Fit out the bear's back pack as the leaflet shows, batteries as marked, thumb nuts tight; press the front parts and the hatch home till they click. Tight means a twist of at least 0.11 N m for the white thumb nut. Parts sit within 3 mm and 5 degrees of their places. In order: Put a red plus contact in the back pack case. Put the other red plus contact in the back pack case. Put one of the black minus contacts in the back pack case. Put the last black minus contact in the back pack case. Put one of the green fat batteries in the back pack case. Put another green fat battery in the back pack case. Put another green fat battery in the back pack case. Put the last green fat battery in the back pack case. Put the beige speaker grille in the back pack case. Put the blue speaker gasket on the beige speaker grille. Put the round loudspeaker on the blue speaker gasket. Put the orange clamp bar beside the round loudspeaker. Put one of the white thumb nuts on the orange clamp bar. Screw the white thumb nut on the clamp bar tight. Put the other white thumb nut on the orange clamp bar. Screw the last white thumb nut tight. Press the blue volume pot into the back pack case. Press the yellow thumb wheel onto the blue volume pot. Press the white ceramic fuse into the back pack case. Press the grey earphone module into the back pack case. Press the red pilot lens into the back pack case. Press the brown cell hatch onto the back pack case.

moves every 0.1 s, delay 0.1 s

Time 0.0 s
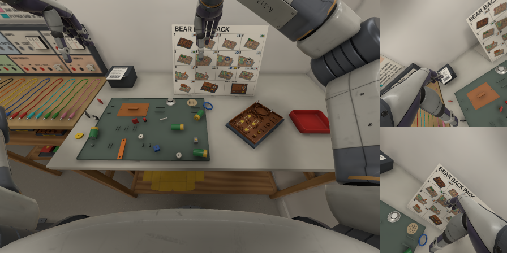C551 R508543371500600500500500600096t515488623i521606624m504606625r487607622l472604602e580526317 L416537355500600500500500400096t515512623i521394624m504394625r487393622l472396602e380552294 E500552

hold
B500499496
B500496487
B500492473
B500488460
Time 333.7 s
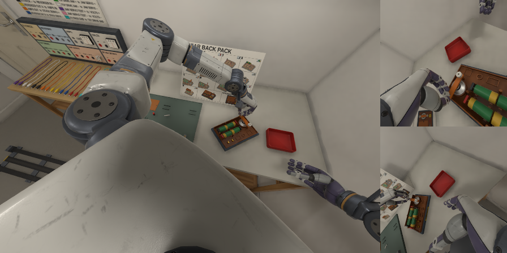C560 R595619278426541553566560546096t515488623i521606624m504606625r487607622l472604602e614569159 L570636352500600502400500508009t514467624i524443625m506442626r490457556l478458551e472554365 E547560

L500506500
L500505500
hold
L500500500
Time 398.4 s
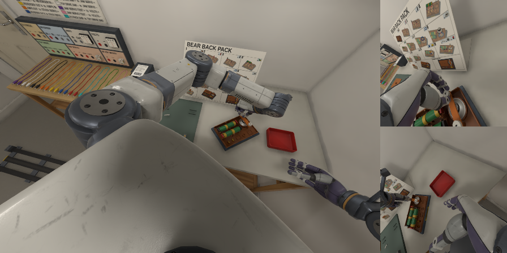C560 R595618278426541553566560546096t515488623i521606624m504606625r487607622l472604602e614569159 L571638352500600500543500410012t515468625i524441626m507441627r490459566l478461559e505570352 E547560

L500500500500523500500t501484495i498506497m500508496r500500497l501500497
L500500500500538500500m500507497
L501500500499548500500r500500497e469483518
L501500500499551500500i499507498r500500497l500500498
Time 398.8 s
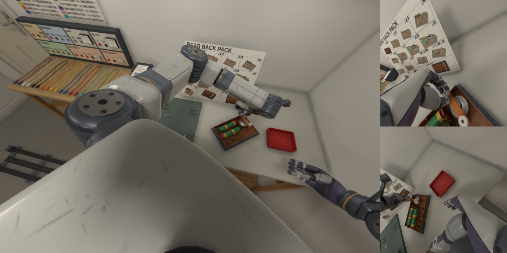C560 R595618278426541553566560546096t515488623i521606624m504606625r487607622l472604602e614569159 L570638352500600500511500401009t515466625i524442625m506442625r490459563l479461557e499567356 E547560

L501500500500550499500t501484495i499508497m500508497l500500498e463482516
L501500500500548499500t501483494r500500497l500499498
L501499499500545500500t501481494i498508497m500509496r500500497l501499498
L501499499499542500500l500499498e474487507
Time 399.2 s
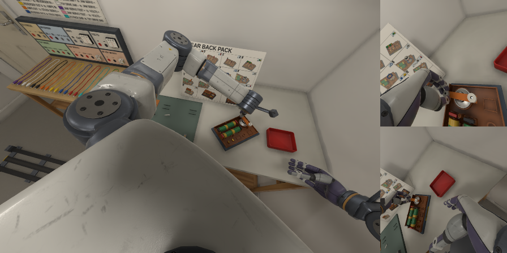C560 R595618278426541553566560546096t515488623i521606624m504606625r487607622l472604602e615569159 L571638352499600500444500417008t515466625i524442625m506443626r490459560l479460555e485560362 E547560

L501500499499537499500i498508497r500499498l500499498
L501500499499534499500l500499498
L501499498500530499500e494485502
L500500498499527500500r499499499
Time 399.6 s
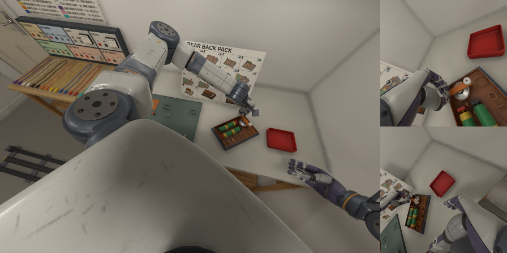C560 R595618278426541553566560546096t515488623i521606624m504606625r487607622l472604602e615569159 L571638352499600500409500458008t515466625i524442625m507443626r490459557l479459552e476555364 E547560

L500500498499523500500
L501500498499520500500
L501499498500514500500
L500499498500507500500
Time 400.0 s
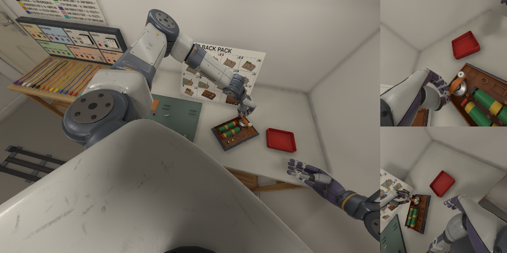C560 R595619278426541553566560546096t515488623i521606624m504606625r487607622l472604602e614569159 L570639352499600500400499491008t515466625i524442625m507443626r490458557l478458551e477548364 E547560

hold
hold
L500498498500498500500t500485495i499506498m499506497r500499499
L501497498500496500500t500495498i500502499m500502499r500500499
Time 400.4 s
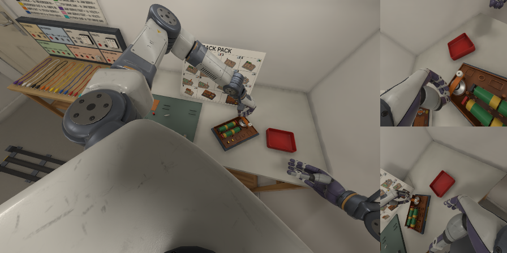C560 R595619278426541553566560546096t515488623i521606624m504606625r487607622l472604602e614569159 L570639352500600500400500498008t515466625i524442625m507443626r490458557l478458551e477547364 E547560

L501497498500492500500t500501500i500499500m500499500r500501500
L500498499500488500500t501503500i500497500m501497500
L500499499500481500500t501504500i500495500m500496500
L500500500500473500500t501506499i500493500m500492499r500501502l500500503
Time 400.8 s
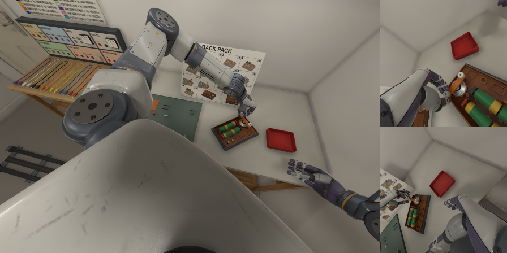C560 R595619278426541553566560546096t515488623i521606624m504606625r487607622l472604602e614569159 L570638351500600500401500488013t515469625i524441625m506440626r490458556l478458551e476549365 E547560

L500500500500467500500t500504499r500501506l500501503
L500500501500463500500t500502500m500497500r500500505l501502506
L501500500500459500500r500500503l501502504e521515495
L501500500501456500500m500501500r500500502l500500503
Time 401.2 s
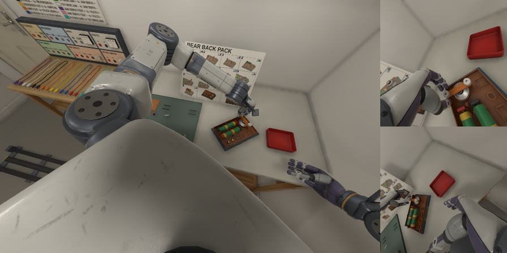C560 R595619278426541553566560546096t515488623i521606624m504606625r487607622l472604602e614569159 L571638352500600499415499447025t515473624i524434625m506433625r490460561l478460555e476558364 E547560

L501500500501452501500t500499500r500500502l500500502
L501500500500448501500r500500502e540514487
L500501500500447501500r500500502
L500500500501448501500r500500502l500500501
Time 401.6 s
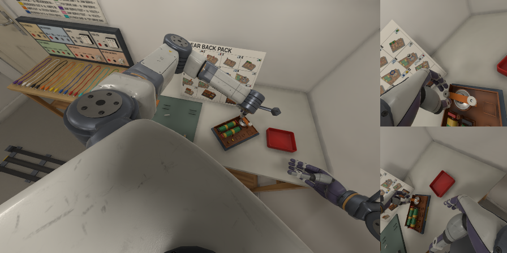C560 R595618278426541553566560546096t515488623i521606624m504606625r487607622l472604602e614569159 L571637352500600499467499406024t515473625i524434625m506434625r490459564l479461559e489563360 E547560

L500501500501449501500e536517480
L500500500500455501500
L500500499500472501500
L500501499500489501500
